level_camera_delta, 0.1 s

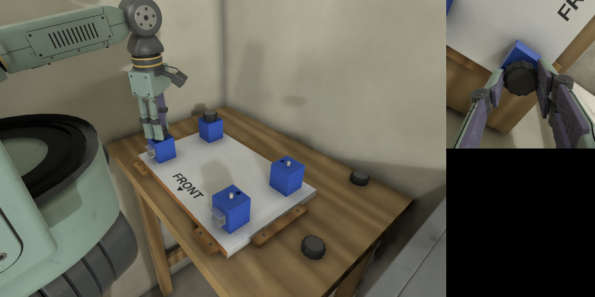R -163 306 575, 0 100 0, -30 0 -96, 38. Base. Camera 410, -1 54 84, 100 2 0

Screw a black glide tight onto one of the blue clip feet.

R499501499500560500490 B500500500
